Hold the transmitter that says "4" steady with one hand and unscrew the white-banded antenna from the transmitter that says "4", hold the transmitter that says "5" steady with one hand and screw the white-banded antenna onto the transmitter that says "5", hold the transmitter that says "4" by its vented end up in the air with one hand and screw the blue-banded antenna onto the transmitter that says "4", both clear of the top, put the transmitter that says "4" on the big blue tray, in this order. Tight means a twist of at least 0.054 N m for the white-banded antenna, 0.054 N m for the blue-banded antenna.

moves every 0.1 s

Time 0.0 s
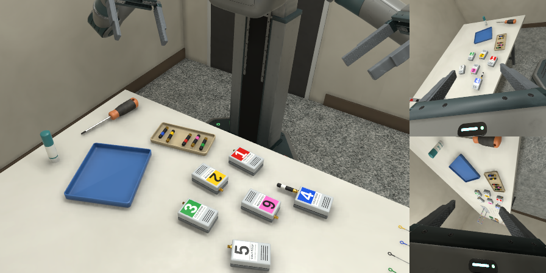C540 R457614486523551417583534544128e406642587 L580598421422559478498532595128e662620486

R500499501 L500499501500500500495
R503499499503500496500 L498499495501500502500
R507500495508500490490 L496501486504501506491
R513501489515501482500 L493503472507503512500
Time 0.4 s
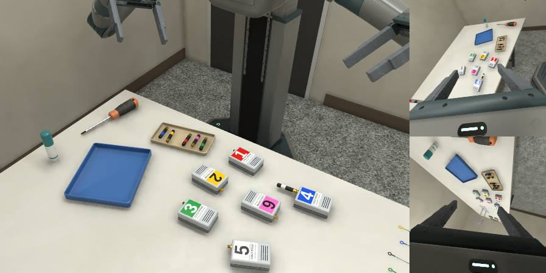C540 R458614486526553419585528545118e406642584 L579598419421557480498531595114e662619485

R519501484521501475493 L491507459510504516491
R525500480526501469500 L489514452511506517500
R527499479528501466491 L489522451510508515491
R528498478530502464500 L489531456508510509500
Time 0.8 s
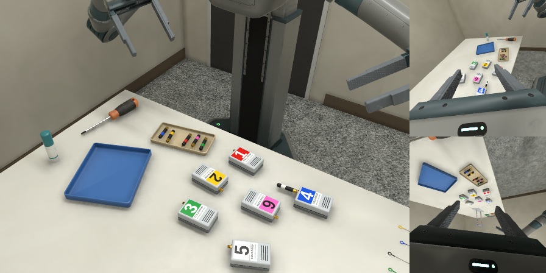C540 R467614477549562439586476545102e410638569 L575605401409541496502516599096e658618478

R529498477532503464491 L490541463506512503493
R529497477532504467500e527496457 L491546471504512498500
R528498477532504471500 L494548479502512495500
R527497478530505475490 L496546484501511492494
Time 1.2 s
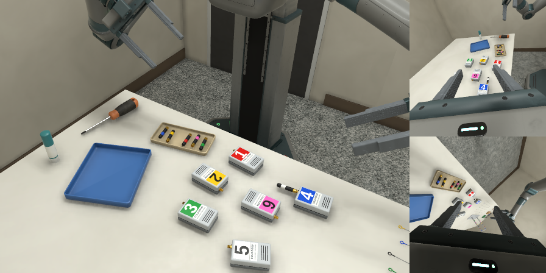C540 R477614468572558461568430521083e419637554 L572621390410542513518510598083e652610465

R525497478529505478500 L497544489500511490500
R523498479528506481500 L498543491500511489500
R523499478529507482487 L498543493500510489492
R527500473531509483500e528493471 L498545493500511488500
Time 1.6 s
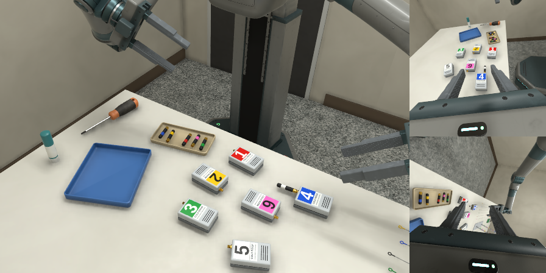C540 R485614460583550475548413487070e426634544 L571638387419553525533506594075e644606455

R532501468533512482486 L498547494500511487500e456516473
R536503461534517483500 L498542495500511488500
R539505457534521486486 L498534497500509490500
R540508454531525489500 L498520499499506493500
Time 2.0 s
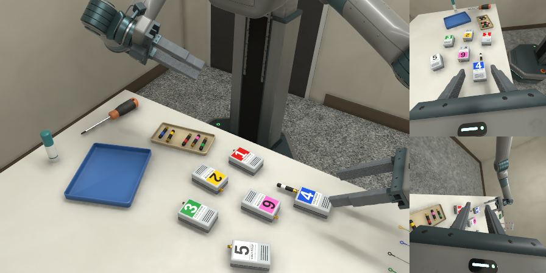C540 R497615447588543478527419449042e438632534 L571651384429562534544501590075e630610446

R540509452527529491488 L499509501
R539511452521531493500e534509489
R536511453516533495494e536512492
R530510461511529497500e527509495
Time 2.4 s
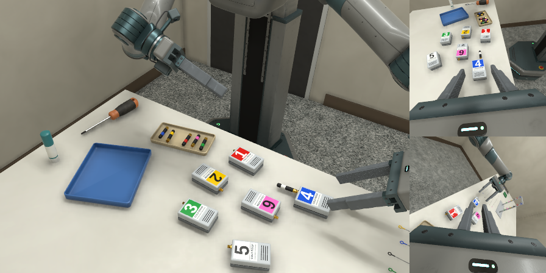C540 R512620427579544458491439421024e449634529 L570654384432564535547500588075e628611445

R522507470507523499500e513502497
R512504483503515500500e502499498
L499498502
R500499499
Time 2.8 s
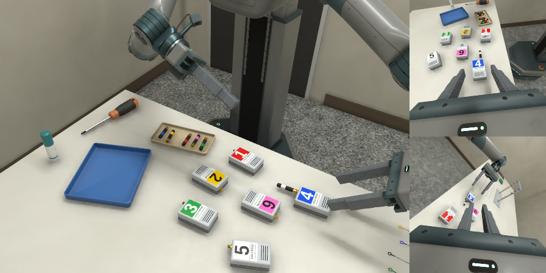C540 R517622421571546447478443421024e452635528 L570654384432564535546500589075e628611445

hold
hold
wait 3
R500498503 L500498503
hold
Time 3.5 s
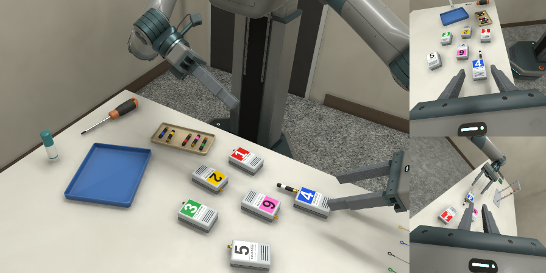C540 R517621421571545447478443421024e452635528 L570654384432564535546500589075e628611445

L500498503
hold
hold
L497507504
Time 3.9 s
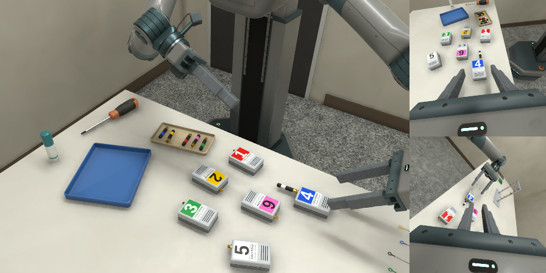C540 R517621421571545446478443421024e452635528 L570654384432564535546500589075e628611445

L494517506
L491528508
L490532507
L491529507
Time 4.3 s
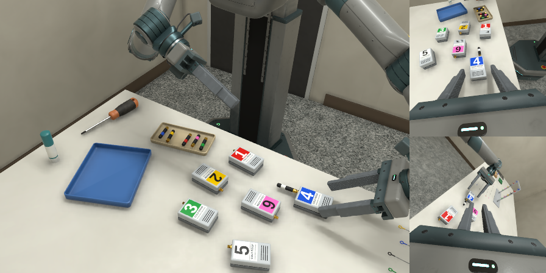C540 R517621421571545447478443421024e452635528 L567664386432564535547500589075e627615447

L493522505
L496511504
R500499502 L498504503
hold
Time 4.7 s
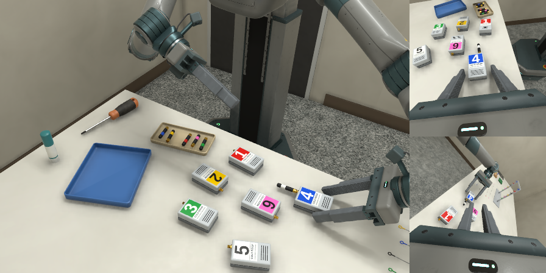C540 R517621421571545447478443421024e452635528 L566668387432564535546500589075e626618447

hold
L500498502500499500460
L500498502500500500460
L500498502500500500460
L500499501500500500490
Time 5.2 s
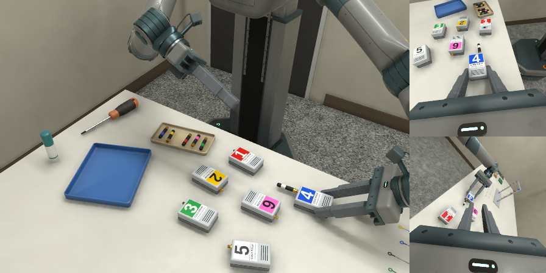C540 R517621421571545447478443421024e452635528 L566668387432564535546500589049e626618448

L500499501500500500490
L500499502500500500490
hold
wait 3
L500489503
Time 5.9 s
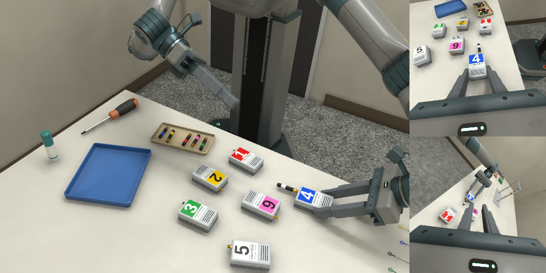C540 R517621421571545447478443421024e452635528 L566668387432564535546500589049e626618448

L499478503
L499463503499500501500
L496455504499501503500
L485454509499503511500
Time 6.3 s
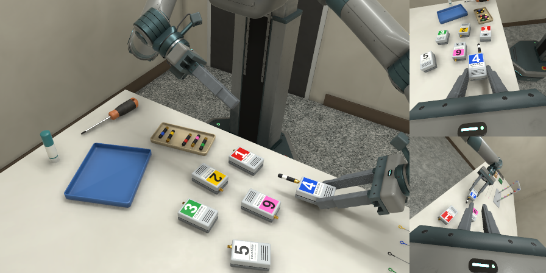C540 R517621421571545447478443421024e452635528 L566658388432564535546501589049e630614448

L471459515499505520500
L461466519498505527500
L459470520498505529500
L461472519499503528500
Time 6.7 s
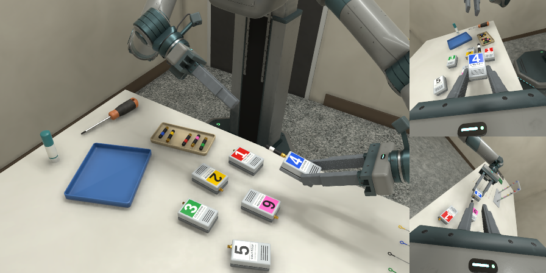C540 R517621421571545447478443421024e452635528 L554646393419544538549517586049e629620450

L465474517499502525500
L472479514500501520500e488522507
L480484511500500514500
L489490507500500508500
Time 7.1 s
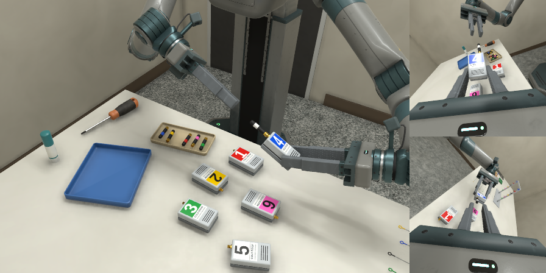C540 R517621421571545447478443421024e452635528 L544639397411523539545529585049e626628454

L495495504500500504500
hold
hold
R503500500505503496500
